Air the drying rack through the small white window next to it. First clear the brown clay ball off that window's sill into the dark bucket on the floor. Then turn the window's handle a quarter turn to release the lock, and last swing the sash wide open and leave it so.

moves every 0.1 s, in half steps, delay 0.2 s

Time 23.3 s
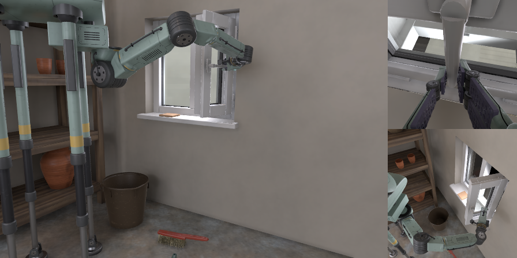C511 R539485620475517595484402513016e486459505

R506494459503502499540
R510490438502510501540
R514486422500516500500
R514484415500518500500
R514486419500518500500
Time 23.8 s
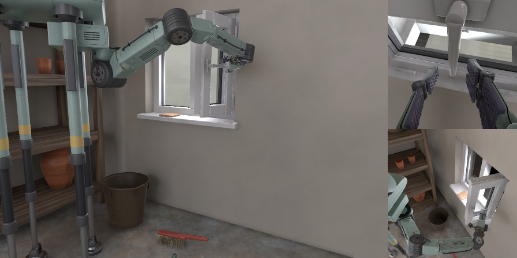C511 R542484609481516597484402513051e482458499

R512490435500514500500
R507492457500508500500
R504496479
R501498491
hold
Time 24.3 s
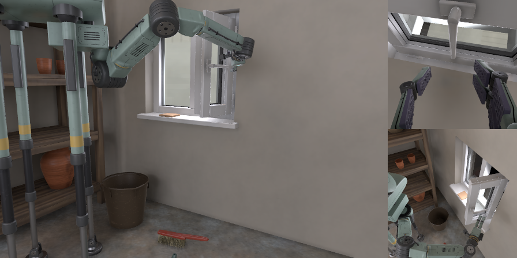C511 R545481592494516598486402515070e472454487

hold
hold
hold
hold
hold
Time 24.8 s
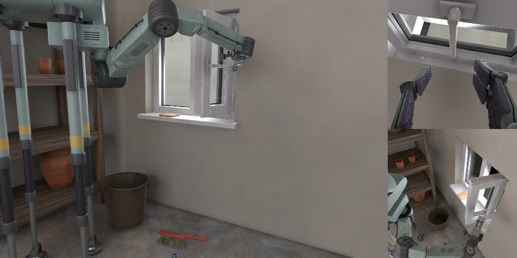C511 R544480592493516598486402515070e472454487

hold
hold
hold
hold
hold
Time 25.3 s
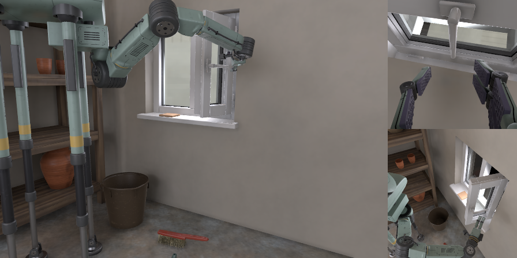C511 R545480592493516598486402515070e472454487

done
